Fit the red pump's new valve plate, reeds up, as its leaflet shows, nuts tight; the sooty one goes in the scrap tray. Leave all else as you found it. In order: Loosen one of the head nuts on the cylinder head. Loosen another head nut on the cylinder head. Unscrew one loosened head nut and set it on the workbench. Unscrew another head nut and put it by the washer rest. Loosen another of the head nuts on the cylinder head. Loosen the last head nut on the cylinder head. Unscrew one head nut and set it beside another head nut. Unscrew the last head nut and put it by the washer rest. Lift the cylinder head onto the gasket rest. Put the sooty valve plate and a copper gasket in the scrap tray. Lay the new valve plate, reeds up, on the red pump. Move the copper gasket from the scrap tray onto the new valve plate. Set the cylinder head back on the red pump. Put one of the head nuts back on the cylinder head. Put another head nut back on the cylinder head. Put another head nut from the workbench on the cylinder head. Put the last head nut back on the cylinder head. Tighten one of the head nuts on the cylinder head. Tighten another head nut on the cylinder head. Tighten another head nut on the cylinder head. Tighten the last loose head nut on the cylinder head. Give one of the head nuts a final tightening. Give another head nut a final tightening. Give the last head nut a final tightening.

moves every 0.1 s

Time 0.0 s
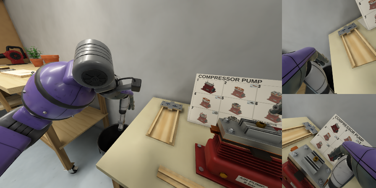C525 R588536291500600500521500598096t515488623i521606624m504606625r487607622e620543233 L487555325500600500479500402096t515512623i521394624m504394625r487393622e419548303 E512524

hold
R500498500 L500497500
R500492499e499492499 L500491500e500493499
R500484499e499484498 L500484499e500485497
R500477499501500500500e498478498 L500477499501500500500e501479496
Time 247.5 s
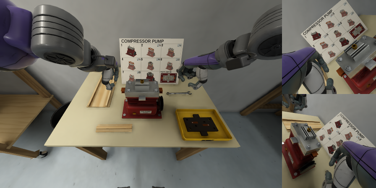C548 R543563321500600500451500587008t517530606i518564608m507543574r490540565e618526259 L471565323500600500478500402009t518470607i518436608m507456574r490460566e397505277 E500548

R480502503500503500500 L465495495499525500500
R467504506500505500500 L472496497500521500500e470526467
R456506508500507500500e472493543 L478497498501516500500e480520475
R452506508500508500500e465491545 L485499498500510500500
R454507507501507500500 L492499499500506500500
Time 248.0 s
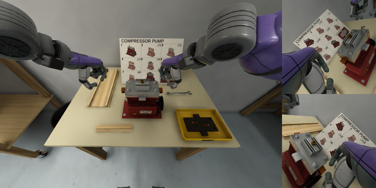C548 R523565324500600500460500592008t517530606i518564608m507543574r490540565e607523277 L459563321500600500451501413009t518470607i518436608m507456574r490460566e382515261 E500548

R469516505500505500500 L497500499
R483524503
R495522501 L500500500
R499517499t500502500i500497500
R500509499501500500500t500505500i500495500
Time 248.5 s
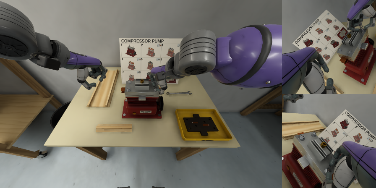C548 R516575325500600499463501593007t518531606i518563608m507543574r490540565e599527285 L458563321500600500449501414009t518470607i518436608m507456574r490460566e382515260 E500548

hold
Ri501495500
Rt500497500i501495500
Ri500497500
Rt501504497i501495497m500500499r500500499
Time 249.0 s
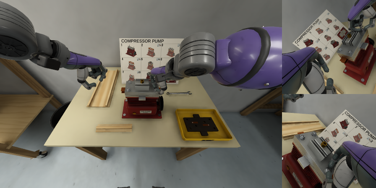C548 R516575325500600500464500593004t517532607i518558609m507543574r490540565e599528285 L458563321500600500450500414009t518470607i518436608m507456574r490460566e382515260 E500548

Rt501511494i502490493m500500497r500500497
Rt502516492i503486490
Rm500500497r500500497
Rt501516492i503484490m500500497r500500497
R500499500m500500497
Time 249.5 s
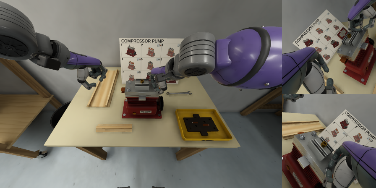C548 R516575325500600500464500593001t518534606i519558608m507543569r490540561e599528285 L458563321500600500450500414009t518470607i518436608m507456574r490460566e382515260 E500548

Rm500500497r500500497
Rm500500497r500501497
hold
Rm500500497r500501498
hold
hold
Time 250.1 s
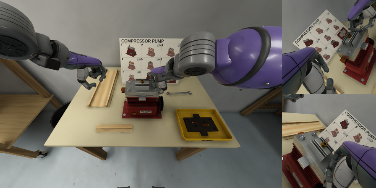C548 R516575325500600500464500593001t518534606i518558609m507543564r490541557e599528285 L458563321500600500449500414009t518470607i518436608m507456574r490460566e382515260 E500548

R501500500500512500500m500501498r500501499
R501500500500524500500e486496512
R501500500500529500500
R501500500500530500500
R501500499500530500500e477496516
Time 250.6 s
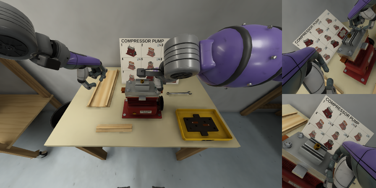C548 R516575325500600500506500600001t516534606i518558609m507544563r490542556e592526291 L458563321500600500450500414009t518470607i518436608m507456574r490460566e382515260 E500548

R501500499500530500500
R501500499500530500500e473490514
R501500499500527500500e474482511
R501500499500517499500
Rt505512494i503487492m500501500r500501500
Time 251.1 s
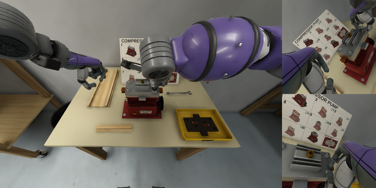C548 R516575325501600501546499589002t514534606i518558609m507544563r490542556e580521297 L458563321500600500449500414009t518470607i518436608m507456574r490460566e382515260 E500548

R502500499499500500500t503504498i501495497m500501500e501493499
R502499499499497500500t501500500i500501500m500499500r500499500e503489497
Rt500499500m500499500r500499500e503489497
R500497499t499498500i500503500
R500494500t500497500i500503500
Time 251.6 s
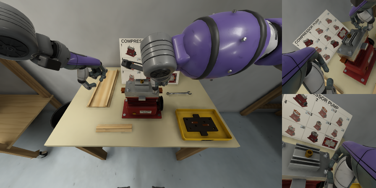C548 R517574325501600500544500590004t514533607i518560609m507544563r490542556e580517296 L458563321500600500450500414009t518470607i518436608m507456574r490460566e382515260 E500548

R500492500t501496500i499506499m500499505r500499504e501492498
R500494500t502498500i499504499m500499507r500499505
Rt502499500m500500509r500499507
Rt502500500r500499506
Rm500501504
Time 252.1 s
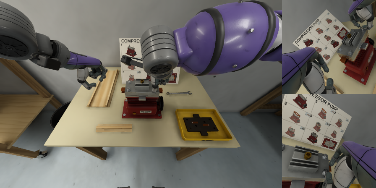C548 R517572325501600500544500590009t517530607i517564608m507543572r490540564e580515296 L458563321500600500449500414009t518470607i518436608m507456574r490460566e382515260 E500548

R500499500
R502491500500499500500m500500502r500500501
R505484499500496501500
R510485498500489501500r500500501
R516492497500482500500
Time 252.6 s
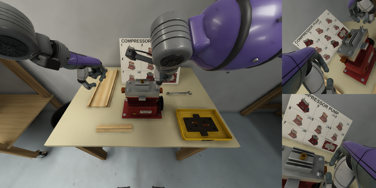C548 R519567324500600500534500594009t517530606i517565608m507544574r490540566e585513293 L458563321500600500449501414009t518470607i518436608m507456574r490460566e382515260 E500548

R524495497500475500500
R529495496500470500500e551508462
R532496495500468500500e553510454 L503500501500498500500
R532496495500468500500e547511451 L505500503500494500500
R529496496500470501500 L510501506500489500500
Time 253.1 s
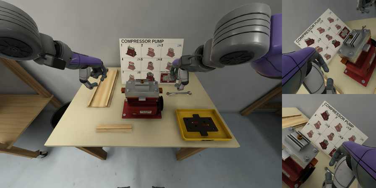C548 R535564322500600500480500598009t517530606i517565608m507544574r490540566e609518273 L460563322501600500455500411009t518470607i518436608m507456574r490460566e383515261 E500548

R526496497500473501500 L514502508499485500500
R521497498500478500500 L520502511499479500500
R515498498500484500500 L524503514500473500500
R509499499500490500500 L528503516500469501500
R505500499500495500500 L530503517500467501500e550479543
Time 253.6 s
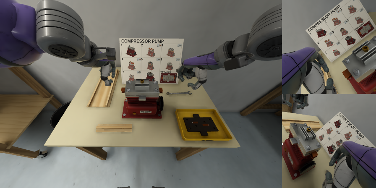C548 R543563321500600500451500587009t517530606i517565608m507544574r490540566e618522259 L472564329500600499498499400009t518470607i518436608m507456574r490460566e396508278 E500548

L531503518501467500500e556482540
L529503517501468500500e555488534
L525503514500472500500
L519505511500477500500
L513513507500485500500
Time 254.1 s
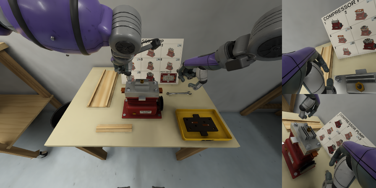C548 R543563320500600500451500587009t517530606i517565608m507544574r490540566e618523258 L484567336500600499547499411009t518470607i518436608m507456574r490460566e423503294 E500548

L507521503500494500500
L502521501
L500516501501500500500t500497500i501503500
L500509500t500495500i501505500
L500504499500500500500i501505500
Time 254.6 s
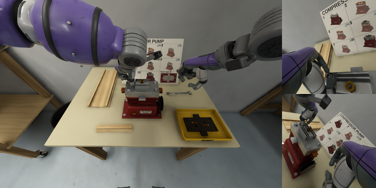C548 R543563320500600500451500587009t517530606i517565608m507544574r490540566e618523258 L485575337500600500549500413004t518467607i518440608m507456574r490460566e427508297 E500548

L500500500i500505500
Li500505500
Lt500500498i500503498
Lt501494495i502508495m500500498r500500498
Lt501488492i503513491m500500497r500500497
Lt501486492i503514490m500500497
Lt501484492i503516490m500500497r500500497
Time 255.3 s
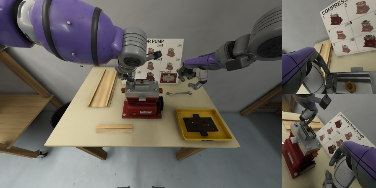C548 R543563320500600500451500587009t517530606i517565608m507544574r490540566e618523258 L485575337500600500549499413002t518466606i518442608m507456571r490460564e426508297 E500548

Lm500500497r500500497
Lm500500497
L500499500m500500497r500500497
Le502496499
Lm500500497r500499497
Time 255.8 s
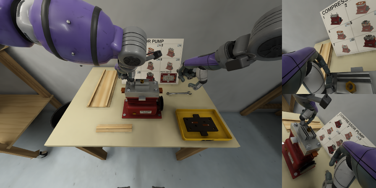C548 R543563320500600500451500587009t517530606i517565608m507544574r490540566e618523258 L485575337500600499549499413001t518466606i519442609m507456567r490460559e427507297 E500548

hold
hold
L501500500500510500500m500499498r500499498
L501500500500520500500
R500500500 L500500500500525500500
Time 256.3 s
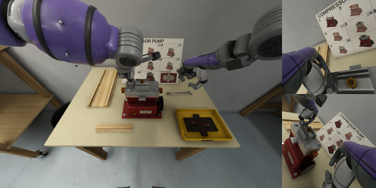C548 R543563320500600500451500587009t517530606i517565608m507544574r490540566e618523258 L485575337500600499537499407002t518465606i519442609m507455563r490458556e423507296 E500548

L500500500500525500500r499498499
L501500500500525500500e479500490
L501500500500526500500
L501500500500526500500
L501500500500526500500
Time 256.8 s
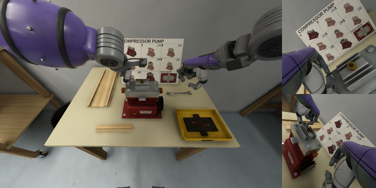C548 R543563320500600500451500587009t517530606i517565608m507544574r490540566e619523258 L485575337500600499492499400002t519466607i518442609m507455563r489456555e412509291 E500548

L501500500500525500500
L501500500500524500500
L501500500500515500500e491500494
Lt499488494i503513492
L500500499500499500500t499496498i501505498
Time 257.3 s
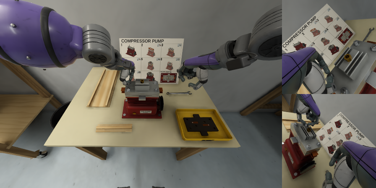C548 R543563320500600500451500587009t517530606i517565608m507544574r490540566e619523258 L486574337500600500461499408003t520466607i518442609m507455563r489456555e407510288 E500548

L500499499500497500500t500501500i500499500
hold
L500497499t500503500i500498500
L500494500i500497500
L500491500t499505500i499494499m500500502r500501502
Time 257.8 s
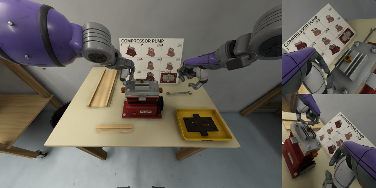C548 R543563320500600500451500587009t517530606i517565608m507544574r490540566e618523258 L486573337500600499464499407006t520468607i518440609m507455563r489456555e407509288 E500548

Lt498502499i499496499m500501505r500502505
L499498500m500500506r501503506
Lm500500506r501502507
Lm499500506r500501505
R501499499t500497500i500502500 L500499500t499500500r500500504
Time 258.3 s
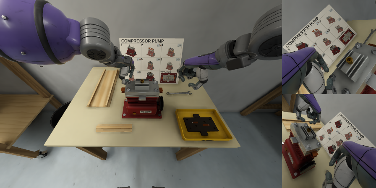C548 R543563320500600500451500587009t517530606i517565608m507544574r490540566e618523258 L485571337500600500464500407010t518470606i518436608m507456571r490460564e407509288 E500548

R506497494t500492501i499507499 L499491499
R512493486t500497500i500502500 L495482495m500500502
R521488476t499494501i499506500 L483479484
R527484468t500498499i500502500 L472482473
R529482465t499492500i499508500 L465484466e465497464
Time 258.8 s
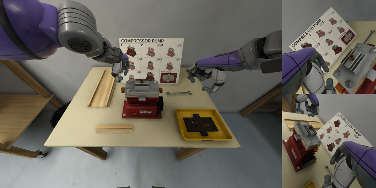C548 R551558311499600500451499587019t517523607i517571608m507544574r490540566e623524246 L479564331500600500464500407009t518470606i517435608m506456574r490459566e400507281 E500548

R528483468499500499500t500498499i500502499 L463485464t500503500i500498499e464502460
R521488476t499494501i499506500 L462486465t500504500i500496499e463514458
R513493485t499491508i499509508 L460488466499502500500t500502500i500498500e465523455
R506497493t499487514i499515517 L457489468499505500500t499506501i499494500e467529450
R502498498t499485516i499516516 L457489470500507500500t499503500i499497500
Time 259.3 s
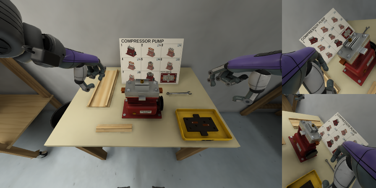C548 R561553300500600500451500587037t516511614i515584617m507544574r490540566e625528232 L459557313501600500461501408015t518474606i517432608m506456574r490459566e381515257 E500548

Rt501482510i500516508 L458491471499508500500t499508501i499492500
Rt501484504i500511502 L461492474499508501500t500502500i500498500
Rt501488499i500509499 L470494481499507501500t498506500i499494500
Rt499493499i500506499 L482496488t498510507i499491508
L491498495499502500500t498514513i498485516
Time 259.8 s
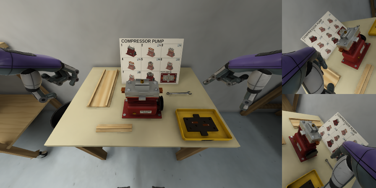C548 R561553300500600500451500587069t516490623i515603625m507544574r490540566e626528232 L442553302500600500451500413029t516483608i516423610m506456574r490459566e373526236 E500548

Lt499516516i499486516
L499500500t500517511i500483509
Lt501518504i501484501
hold
Lt500507498
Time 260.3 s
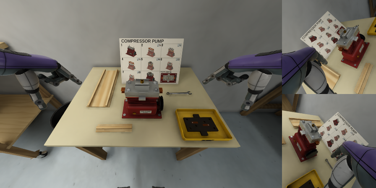C548 R561553300500600500451501587071t515488623i515605624m507544574r490540566e625528232 L441553301500600500450500414068t515509624i515397625m506456574r490459566e373527235 E500548

Lt500503499
hold
hold
hold
hold
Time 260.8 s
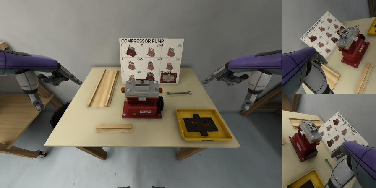C548 R561553300500600500451501587071t515488623i515605624m507544574r490540566e625528232 L441553301500600500450500414071t515512623i515397625m506456574r490459566e373527235 E500548

hold
hold
hold
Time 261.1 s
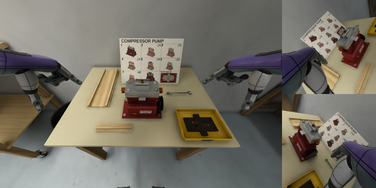C548 R561553300500600500451501587071t515488623i515605624m507544574r490540566e625528232 L441553301500600500450500414071t515512623i515397625m506456574r490459566e373527235 E500548

hold
hold
hold
hold
hold
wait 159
done
